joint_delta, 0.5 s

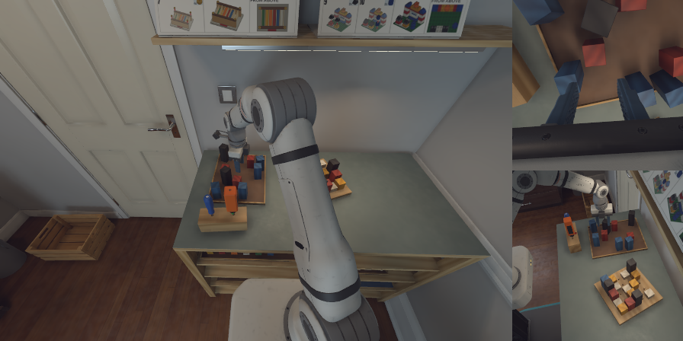R joints -23 39 89 -1 52 -56, 609 229 157, 0 -1 -100, 98 -19 1, 47. Torso joints 583. Base. Camera 4 151 755, 69 1 -72, 1 -100 0

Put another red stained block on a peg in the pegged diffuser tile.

R484529489505480511500 B500500500
